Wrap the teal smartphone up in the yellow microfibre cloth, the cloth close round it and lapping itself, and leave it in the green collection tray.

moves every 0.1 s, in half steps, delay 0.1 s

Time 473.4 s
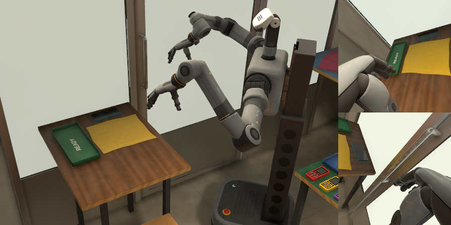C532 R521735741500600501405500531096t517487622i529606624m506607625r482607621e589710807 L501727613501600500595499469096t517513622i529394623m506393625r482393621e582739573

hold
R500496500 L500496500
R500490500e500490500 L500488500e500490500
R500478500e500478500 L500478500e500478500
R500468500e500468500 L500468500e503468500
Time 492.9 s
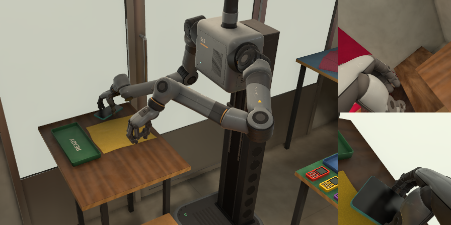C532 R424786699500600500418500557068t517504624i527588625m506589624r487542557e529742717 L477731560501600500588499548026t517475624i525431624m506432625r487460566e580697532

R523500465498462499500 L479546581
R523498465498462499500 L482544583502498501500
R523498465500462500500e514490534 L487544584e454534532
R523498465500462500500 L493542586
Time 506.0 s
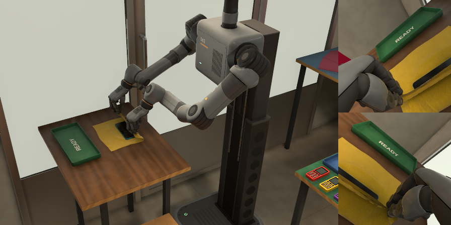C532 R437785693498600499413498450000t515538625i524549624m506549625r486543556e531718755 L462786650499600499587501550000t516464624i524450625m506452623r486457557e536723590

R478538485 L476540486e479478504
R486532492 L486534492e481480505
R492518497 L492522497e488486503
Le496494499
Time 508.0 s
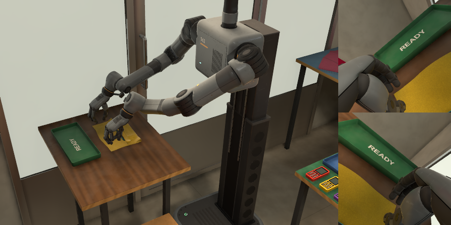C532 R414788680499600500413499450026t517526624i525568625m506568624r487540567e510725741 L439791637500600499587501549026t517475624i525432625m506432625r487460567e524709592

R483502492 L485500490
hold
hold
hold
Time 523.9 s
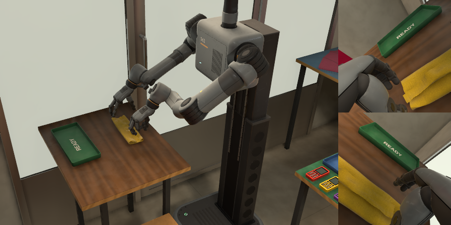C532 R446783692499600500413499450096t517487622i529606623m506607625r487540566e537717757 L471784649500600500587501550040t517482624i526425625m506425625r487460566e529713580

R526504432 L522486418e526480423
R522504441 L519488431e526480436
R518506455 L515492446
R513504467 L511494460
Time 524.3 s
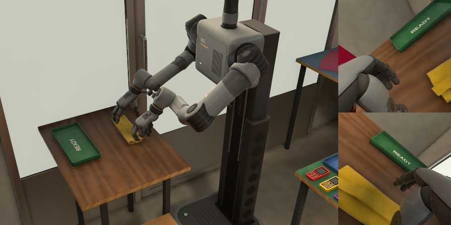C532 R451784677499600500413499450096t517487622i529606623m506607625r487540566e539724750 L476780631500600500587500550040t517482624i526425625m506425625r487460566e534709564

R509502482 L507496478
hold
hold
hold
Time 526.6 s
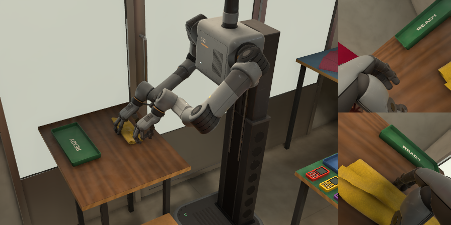C532 R453797673498600500412498452096t517487622i529606623m506607624r487540566e541730743 L477779626500600500587500550040t517482624i526425625m506425625r487460566e537707559

hold
Rt500509502i499493502m500496501
Rt500515501i499487501m500490500
Rt500516501i499485501m500487500
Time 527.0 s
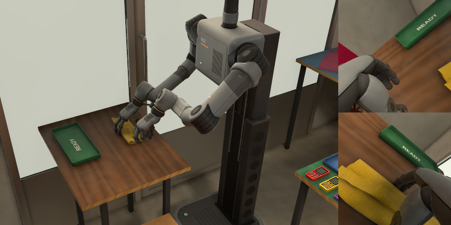C532 R453797673498600499412498452096t517492623i529602625m506607624r487540566e541730742 L477779626500600500587500550040t517482624i526425625m506425625r487460566e537707559

Rt500512500i499490499m500487500
Rt500514501i499489500m500486501
Rt500512500i499488500m500487501
Rt500503500i500498500m500487500
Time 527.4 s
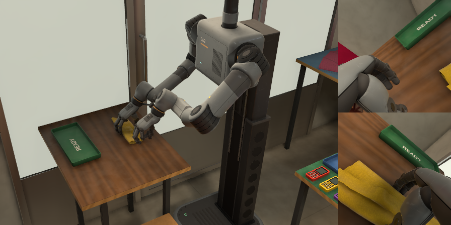C532 R452797673498600500412498452073t516503623i528591624m506594624r487540566e541730742 L477779626500600500587500550040t517482624i526425625m506425625r487460566e537707559

Rt501501500m500488500
Rt501507501i500496501m500497501
Rt501520500i499490500m500493500r500500498
Rt502531498i499485500m500488499r500500497
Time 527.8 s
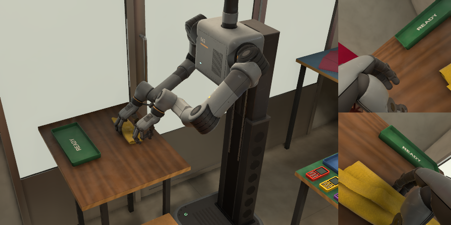C532 R452797672498600499412498452073t516501623i528590625m506591624r487540566e541730742 L477779626500600500587500550040t517482624i526425625m506425625r487460566e537707559

Rt502533497i499484500m500485499
Rr500500497
Ri499483500r500500497
hold
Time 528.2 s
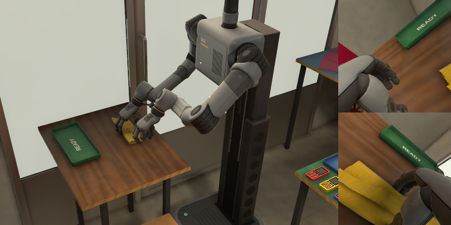C532 R453797673498600500412498452072t516503623i528591625m506592624r487540563e541730742 L477779626500600500587500550040t517482624i526425625m506425625r487460566e537707559

Rr500500497
hold
Rr500501497
hold
Rr500501498
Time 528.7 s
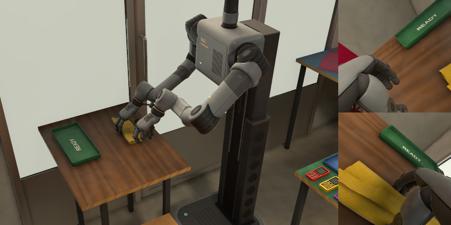C532 R453797673498600499412498452072t516503624i528591625m506592624r487541558e541730742 L477779626500600500587500550040t517482624i526425625m506425625r487460566e537707559

Rr500501499
Rr500501499
Rr500501499
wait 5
R502506504
R502496504
R503482502
R502464501
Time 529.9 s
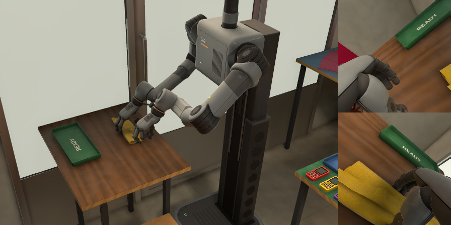C532 R453797673499600500412499452072t515503624i528591625m506592624r486543556e541730743 L477779626500600500587500550040t517482624i526425625m506425625r487460566e537707559

R498452499
R492444497
R485444493
R476458488
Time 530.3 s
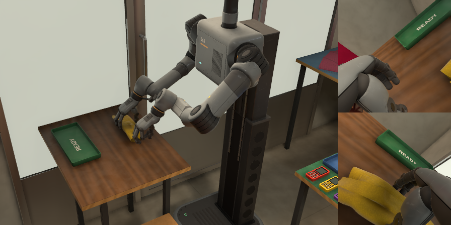C532 R452788673499600500412499452072t515503624i528591625m506592625r486543556e539728745 L477779626500600500587500550040t517482624i526425625m506425625r487460566e537707559

R476478486
R483490492
hold
R500498500
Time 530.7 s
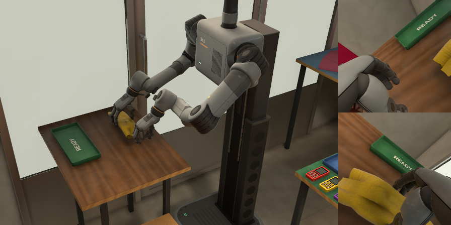C532 R448782670500600500412500452071t515503624i528591625m506592625r486543556e535729745 L477780626500600500587500550040t517482624i526425625m506425625r487460566e537707559

hold
hold
hold
hold
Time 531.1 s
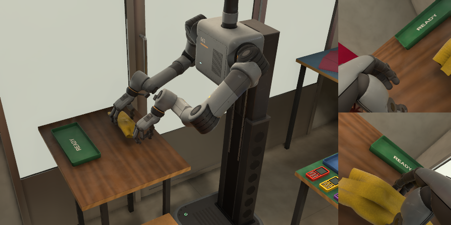C532 R448782670499600500412500452071t515503624i528591625m506592625r486543556e534729745 L477779626500600500587500550040t517482624i526425625m506425625r487460566e537707559

hold
R482500491
R458500479
R437500467500498500500
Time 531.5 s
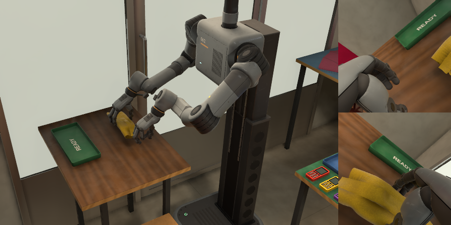C532 R445782669499600500412499452071t515503624i528591625m506592625r486543556e533729744 L477779626500600500587500550040t517482624i526425625m506425625r487460566e537707559

R424504460500496500500
R414504454
R408502452499498502500
R406500451499496502500
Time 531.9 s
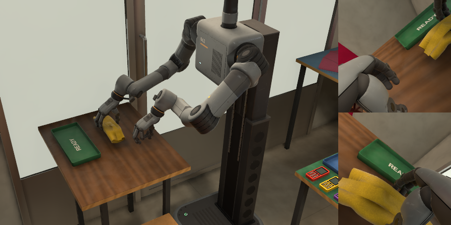C532 R428783661500600500413500450071t515503624i528591625m506592625r486543556e518732735 L477779626500600500587500550040t517482624i526425625m506425625r487460566e537707559

R406502451
R406502451502496501500
R408502452
R415502455499498502500
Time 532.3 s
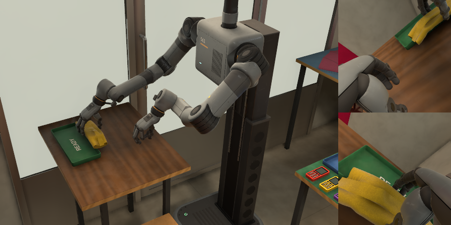C532 R408784650500600501415500448071t515503624i528591625m506592625r486543556e500731722 L477779626500600500587500550040t517482624i526425625m506425625r487460566e537707559

R427500463499498502500
R444500471
R459500478
R479500488499498502500
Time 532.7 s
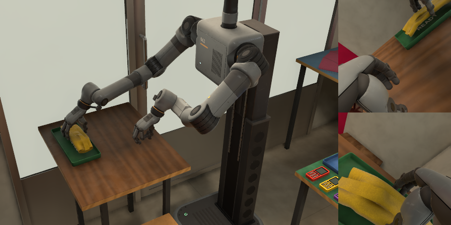C532 R393784642500600500415500447071t515503624i528591625m506592625r486543556e487727708 L477780626500600500587500550040t517482624i526425625m506425625r487460566e537707559

hold
hold
hold
hold
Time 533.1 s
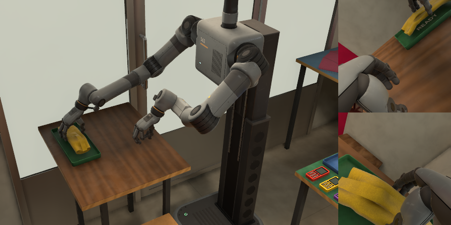C532 R391784642499600500416499446071t515503624i528590625m506592625r486543556e485725705 L477779626500600500587500550040t517482624i526425625m506425625r487460566e537707559

hold
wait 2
R500500500
R503516500
R506532499
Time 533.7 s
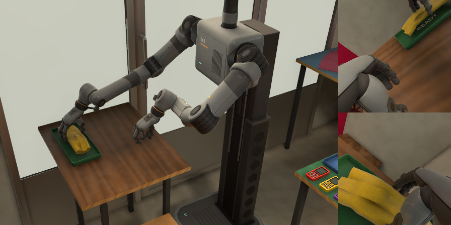C532 R391785642499600500415499447071t515503624i528591625m506592625r486543556e485725705 L477779626500600500587500550040t517482624i526425625m506425625r487460566e537707559

R506538499
R503536500
R502528501
R504520501
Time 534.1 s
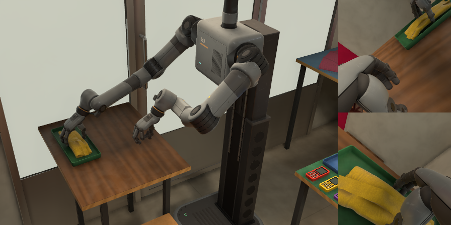C532 R392793642499600500415499447071t515503624i528590625m506592625r486543556e486726702 L477780626500600500587500550040t517482624i526425625m506425625r487460566e537707559

R504510501
R502504501
L500500500
hold
R500500500t503531498i499484500
Rt502523499i499489500m500490499r500499502
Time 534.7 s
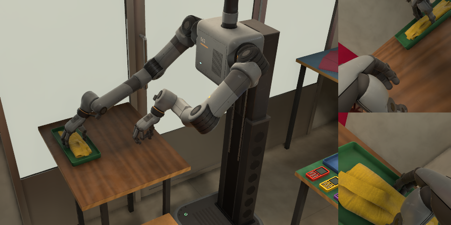C532 R392795642499600500415499447071t515503624i528590625m506592625r486543556e487727701 L477780626500600500587500550040t517482624i526425625m506425625r487460566e537707559

Rt502506501i500499501m500499500r500499505
Rt502495500i501506500m500505500r500498509
Rt502493500i501507500m500506500r500499508
Rt501493499i501506499
Rt500496500i500502500m500504500r500500502
